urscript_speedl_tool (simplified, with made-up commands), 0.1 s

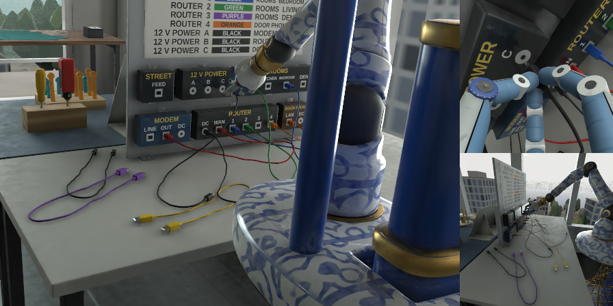R 27 305 1483, -44 58 69, 33 82 -48, 4, tips 0 -6 144, 11 5 146, -11 4 146. Base. Camera 1315, 2 32 95, 100 -7 0

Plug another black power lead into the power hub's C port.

speedl(in_tool([0.000, 0.000, 0.000, 0.00, 0.00, 0.00]), a=5)
rq_move(243)
set_thumb([0.000, 0.000, 0.000])
set_index([0.000, 0.000, 0.000])
set_middle([0.000, 0.000, 0.000])
set_base([0.000, 0.000, 0.00])
